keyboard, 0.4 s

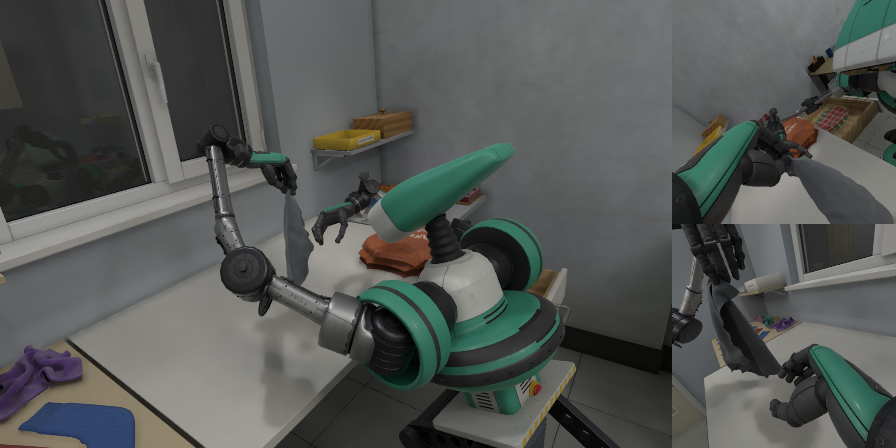R -61 450 1104, -16 60 -79, -99 -13 9, 33, tips 15 23 124, 21 71 126, 4 71 125, -12 72 121, -27 74 109. L -150 274 1006, 25 95 16, -80 30 -52, 0, tips 15 -52 120, 22 -57 125, 5 -50 123, -13 -50 122, -28 -52 110. Base. Camera 1442, -3 35 94, 100 9 0

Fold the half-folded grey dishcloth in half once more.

R> a23 r14 s21 k1 q8 l3 x1 thumb 0 1 0 index 1 -1 0 middle 0 -2 0 ring 0 -1 0 L> a2 r1 s9 e4
